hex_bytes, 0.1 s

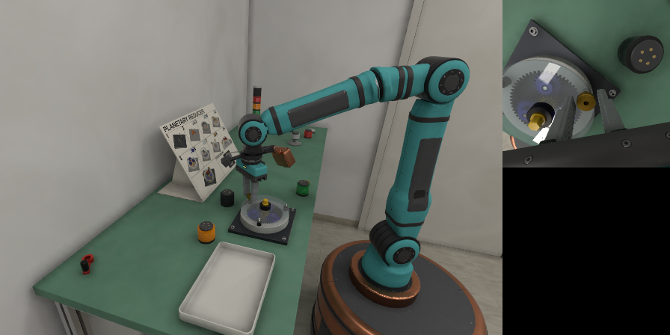R 13 466 783, 0 100 0, -58 0 82, 32. Camera 537, 1 42 91, 100 -4 0

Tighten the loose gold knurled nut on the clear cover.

8008008008037FE552B60
